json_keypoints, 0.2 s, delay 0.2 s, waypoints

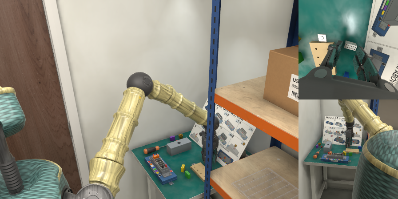R 588 -783 40, 1 0 -100, 9 -100 0, 42. Camera -611 -378 1009, 90 -6 -43, -10 -99 -6
{"arm": {"points": [586.8, -782.1, 160.4, 585.0, -751.4, 40.3, 590.7, -813.6, 40.6]}}

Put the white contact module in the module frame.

{"arm": {"points": [587.8, -782.1, 160.4, 586.8, -771.9, 40.3, 589.0, -793.2, 40.4]}}
